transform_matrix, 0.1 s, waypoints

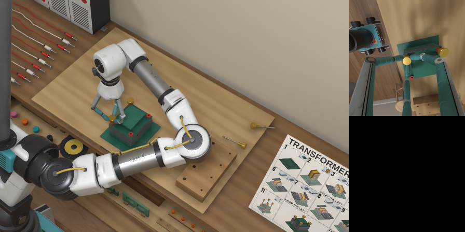R 421 -106 922, 0 0 -100, 75 -67 0, 20, tips 0 -17 198, 15 8 199, -14 9 199. Base. Camera -334 -824 2343, 51 31 -80, 60 -80 6
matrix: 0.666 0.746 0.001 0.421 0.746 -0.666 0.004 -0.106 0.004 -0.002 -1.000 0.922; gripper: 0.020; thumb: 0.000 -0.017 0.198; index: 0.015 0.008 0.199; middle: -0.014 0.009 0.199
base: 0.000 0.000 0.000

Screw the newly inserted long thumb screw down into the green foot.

matrix: 1.000 0.025 0.002 0.421 0.025 -1.000 0.004 -0.106 0.002 -0.003 -1.000 0.923; gripper: 0.005; thumb: 0.000 -0.009 0.196; index: 0.002 0.001 0.194; middle: -0.002 0.001 0.194
base: 0.000 -0.001 0.000
